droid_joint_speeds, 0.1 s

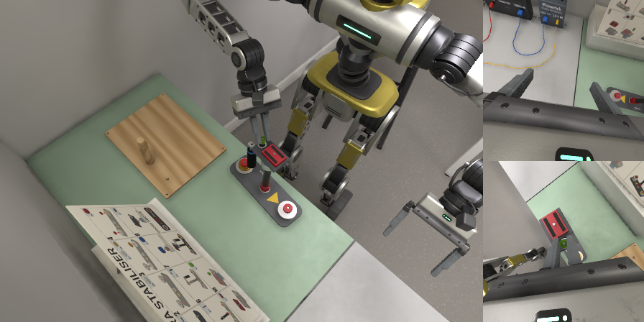R joints 101 44 -99 122 -94 53 19, 415 -43 257, 26 48 -84, 88 -48 0, 14. L joints -22 68 29 128 -119 66 21, 428 383 245, 69 -6 -72, -10 -99 -1, 110. Torso joints 475. Base. Camera 824 224 1004, -38 -31 -87, -64 77 1

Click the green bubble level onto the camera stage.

[-0.05, -0.03, -0.02, -0.02, -0.06, -0.03, 0.02, 1.00, 0.00, 0.00, -0.01, -0.01, 0.00, 0.00, 0.00, 0.00, 0.000, 0.000, 0.000, 0.00]
